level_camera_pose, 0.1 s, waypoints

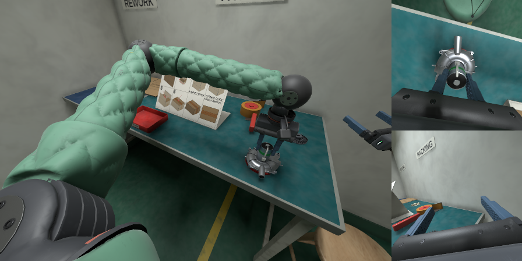R 597 276 422, -10 -13 99, 99 -10 9, 110. L 244 359 350, 0 100 0, -85 0 52, 39. Base. Head 31 38. Camera 435, 0 62 79, 100 1 0
R649569356490487599599490509110 L561590338500600500415500552039 B500500500 E500500

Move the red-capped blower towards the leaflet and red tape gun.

R649569355490486599599489509110 L561587338500600500415500552030
